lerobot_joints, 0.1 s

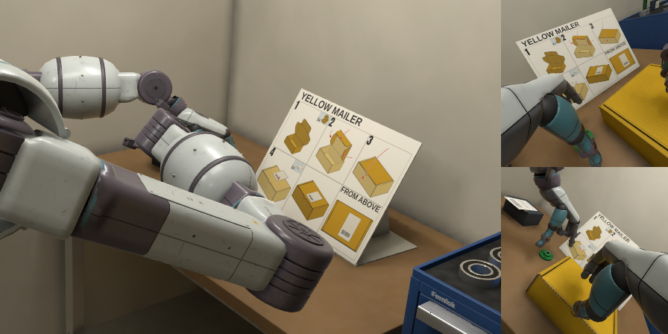R joints 86 21 -80 109 14 -82 68, 721 127 134, 30 -1 -95, 92 25 29, 49, tips 22 23 153, 30 93 155, 6 93 154. L joints 80 51 -60 82 85 -46 -1, 851 278 96, -1 -29 -96, -91 40 -12, 74, tips 21 6 153, 22 -123 155, 8 -55 93. Torso joints 471. Base. Camera -324 -1127 873, 63 68 -38, 75 -65 7
{"right_j1.pos": 86.2, "right_j2.pos": 21.5, "right_j3.pos": -79.5, "right_j4.pos": 109.4, "right_j5.pos": 13.7, "right_j6.pos": -81.6, "right_j7.pos": 68.0, "right_grip.pos": 42, "right_thumb_x.pos": 21.5, "right_thumb_y.pos": 23.1, "right_thumb_z.pos": 152.9, "right_index_x.pos": 29.6, "right_index_y.pos": 92.9, "right_index_z.pos": 154.9, "right_middle_x.pos": 5.6, "right_middle_y.pos": 93.0, "right_middle_z.pos": 154.0, "left_j1.pos": 79.6, "left_j2.pos": 51.0, "left_j3.pos": -59.6, "left_j4.pos": 81.7, "left_j5.pos": 85.4, "left_j6.pos": -45.6, "left_j7.pos": -1.2, "left_grip.pos": 62, "left_thumb_x.pos": 21.0, "left_thumb_y.pos": 5.6, "left_thumb_z.pos": 153.3, "left_index_x.pos": 21.5, "left_index_y.pos": -123.4, "left_index_z.pos": 154.7, "left_middle_x.pos": 8.3, "left_middle_y.pos": -54.8, "left_middle_z.pos": 93.1, "t1.pos": 471.4, "forward.pos": 0.0, "left.pos": 0.0, "turn_left.pos": 0.0}

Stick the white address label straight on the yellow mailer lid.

{"right_j1.pos": 89.4, "right_j2.pos": 26.8, "right_j3.pos": -79.2, "right_j4.pos": 110.0, "right_j5.pos": 22.0, "right_j6.pos": -72.4, "right_j7.pos": 59.1, "right_grip.pos": 42, "right_thumb_x.pos": 21.6, "right_thumb_y.pos": 22.9, "right_thumb_z.pos": 152.9, "right_index_x.pos": 29.6, "right_index_y.pos": 92.9, "right_index_z.pos": 154.9, "right_middle_x.pos": 5.6, "right_middle_y.pos": 92.8, "right_middle_z.pos": 154.0, "left_j1.pos": 75.8, "left_j2.pos": 53.8, "left_j3.pos": -58.5, "left_j4.pos": 84.4, "left_j5.pos": 78.9, "left_j6.pos": -34.9, "left_j7.pos": 3.0, "left_grip.pos": 52, "left_thumb_x.pos": 21.2, "left_thumb_y.pos": -1.9, "left_thumb_z.pos": 152.9, "left_index_x.pos": 21.5, "left_index_y.pos": -112.4, "left_index_z.pos": 154.7, "left_middle_x.pos": 8.4, "left_middle_y.pos": -54.8, "left_middle_z.pos": 93.0, "t1.pos": 472.1, "forward.pos": 0.0, "left.pos": 0.0, "turn_left.pos": 0.0}
